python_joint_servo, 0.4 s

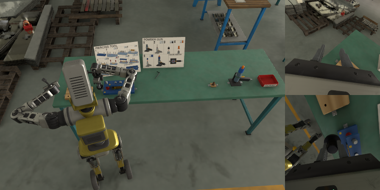R joints 83 33 -77 103 -94 100 0, 428 -110 174, 0 0 -100, 93 -36 0, 30. L joints 65 59 -64 133 25 -98 -99, 484 278 247, 79 32 -53, 38 -92 0, 48. Torso joints 469. Base. Camera -785 -128 1518, 59 -18 -79, -30 -95 -1
right.servo_j([1.447, 0.578, -1.350, 1.804, -1.637, 1.742, 0.008])
right.gripper.move(0.030)
left.servo_j([1.138, 1.036, -1.113, 2.320, 0.434, -1.713, -1.720])
left.gripper.move(0.048)
torso.move(0.469)
base.move(0.000, 0.000, 0.000)

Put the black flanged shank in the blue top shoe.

right.servo_j([1.481, 0.776, -1.336, 1.842, -1.590, 1.762, -0.438])
right.gripper.move(0.000)
left.servo_j([1.141, 1.036, -1.110, 2.321, 0.439, -1.717, -1.722])
torso.move(0.467)
